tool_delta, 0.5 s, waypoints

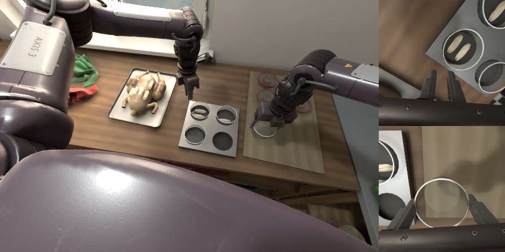R 288 555 290, 1 100 0, 99 -1 -13, 85. L -3 553 442, 3 99 -12, 38 -13 -92, 18. Base. Camera 662, 0 89 47, 100 0 0

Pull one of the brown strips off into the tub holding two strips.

R461366505500500465494 L398397478504506447500 B500500500
